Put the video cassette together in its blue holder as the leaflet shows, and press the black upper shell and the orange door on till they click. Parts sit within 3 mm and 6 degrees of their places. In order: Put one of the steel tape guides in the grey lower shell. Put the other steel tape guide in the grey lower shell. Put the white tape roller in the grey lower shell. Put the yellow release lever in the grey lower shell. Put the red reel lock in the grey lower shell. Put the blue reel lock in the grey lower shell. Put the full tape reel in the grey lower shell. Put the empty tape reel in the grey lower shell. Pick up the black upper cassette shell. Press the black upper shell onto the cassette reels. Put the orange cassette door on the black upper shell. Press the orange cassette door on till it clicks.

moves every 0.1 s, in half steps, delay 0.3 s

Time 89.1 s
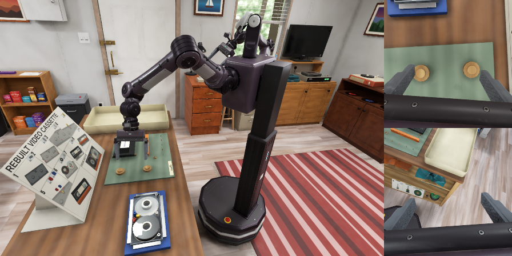C530 R537564573431571482449471581110e644545631 L438639418503593464400500493110e500527433

L460508589504492503500
L463512585505492502500
L468516578505492502500
L475520562505494502500
L482524546504496503500
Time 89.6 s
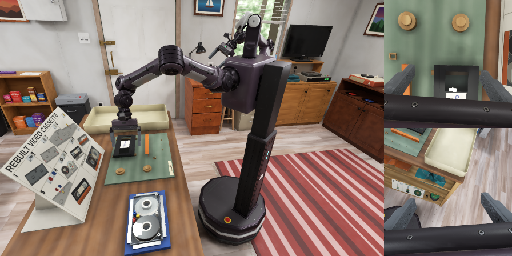C530 R537564573431570482449471581110e644545631 L425640443506594467401500485110e486536441

L492524530
L501520513503498501500
L505512502
hold
hold
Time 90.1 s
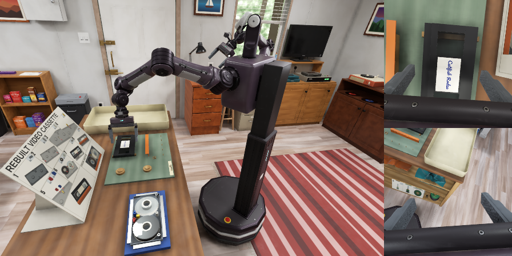C530 R537564573431570482449471581110e644545631 L418647459507595470402501479110e477540454

L509496495
hold
L507502496498500501500
L507514496
L507516496
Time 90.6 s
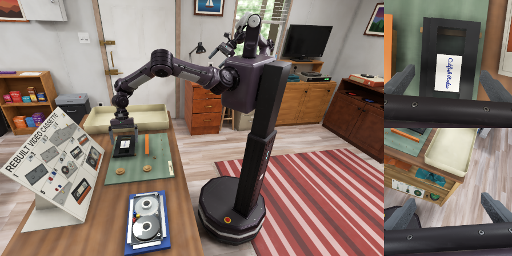C530 R537564573431570482449471581110e644545631 L417649459507596472402501479110e477541454

L507510496499498503500
L508504498
L510500497
L509498495500500500500
L507496496
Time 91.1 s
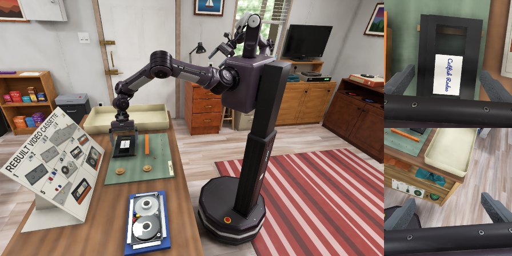C530 R537564573431571482449471581110e644545631 L417652459506595471402500479110e476543455

L507496496500500500460
L507496496500500500460
L507496496498498501460
L507496496498498501460
L508498498500500500490
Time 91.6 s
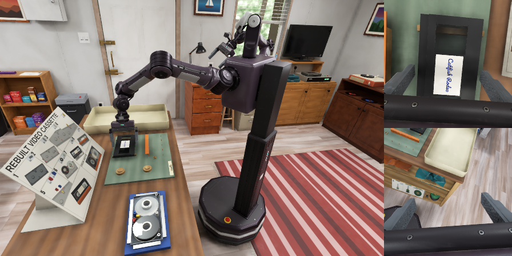C530 R537564573431570482449471581110e644545631 L417652459506596471402500480110e476543454

L510498497500500500490
L509486495500498500490
L509468495
L516454480
L530448451
